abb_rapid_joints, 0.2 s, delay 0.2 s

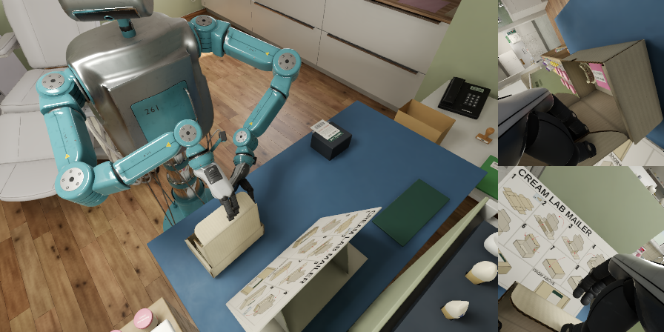R joints 76 18 -75 102 29 -97 79, 534 -48 241, 16 -2 -99, 98 -13 16, 36, tips 13 20 124, 21 71 125, 4 72 126. L joints 80 33 -118 106 -26 -33 25, 516 33 127, 93 -10 -35, 16 97 16, 0, tips 15 -38 124, 21 -51 126, 4 -49 125. Torso joints 421. Base. Camera 902 -220 898, -52 36 -77, 62 78 -6
T_ROB_R: MoveAbsJ [76.1,18.2,-74.7,101.8,29.4,-97.0,78.9], vmax, fine, tool0;
T_ROB_R: g_MoveTo 36.5;
T_ROB_R: Set_thumb [13.2,20.0,124.0];
T_ROB_R: Set_index [21.4,71.2,125.5];
T_ROB_R: Set_middle [4.3,71.6,125.6];
T_ROB_L: MoveAbsJ [80.5,33.0,-117.6,106.3,-25.6,-33.0,24.6], vmax, fine, tool0;
T_ROB_L: g_MoveTo 0.0;
T_ROB_L: Set_thumb [15.5,-38.1,123.7];
T_ROB_L: Set_index [20.5,-50.9,125.6];
T_ROB_L: Set_middle [3.8,-48.6,125.4];
Set_torso [421.4];
Set_base [0.0,0.0,0.0];

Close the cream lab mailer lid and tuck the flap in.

T_ROB_R: MoveAbsJ [76.0,18.1,-74.8,101.3,29.2,-96.6,78.8], vmax, fine, tool0;
T_ROB_R: g_MoveTo 21.6;
T_ROB_R: Set_thumb [16.4,24.2,125.0];
T_ROB_R: Set_middle [4.1,71.8,125.9];
T_ROB_L: MoveAbsJ [80.5,32.9,-117.7,106.3,-25.6,-33.0,24.5], vmax, fine, tool0;
T_ROB_L: Set_thumb [14.3,-64.6,111.4];
T_ROB_L: Set_index [18.5,-30.4,114.8];
T_ROB_L: Set_middle [4.9,-41.3,120.8];
Set_base [0.3,0.1,0.0];
